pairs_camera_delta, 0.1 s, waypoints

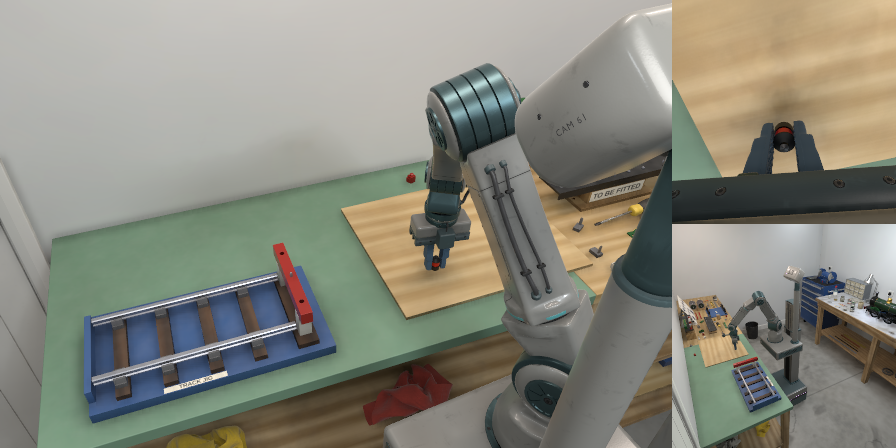R 208 81 1167, 1 77 64, 98 -12 13, 19. Camera 846, -1 -78 -63

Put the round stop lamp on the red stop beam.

position x=-11 y=-50 z=-46 rotation rx=-0.6 ry=-6.4 rz=-5.0 grip=-19
